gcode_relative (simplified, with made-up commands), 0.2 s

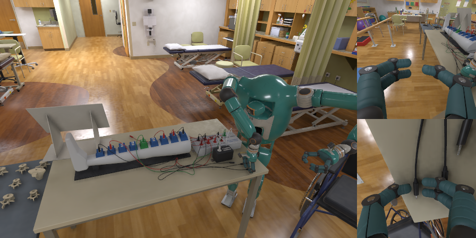R 410 47 5, -1 0 -100, -80 -60 1, 19, tips 0 -18 130, 12 18 131, -12 17 131. L 524 310 253, 69 -67 -28, -70 -72 -1, 19, tips 0 19 130, 12 -17 130, -12 -17 130. Base. Camera 1488 156 912, -76 -44 -49, -51 86 2

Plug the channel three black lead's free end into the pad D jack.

T1 G91 G1 X1.2 Y-1.4 Z-7.1 A0.1 B0.2 C-1.0 S18.6
T2 G91 G1 X0.0 Y0.0 Z0.0 A0.0 B0.0 C0.0 S18.6
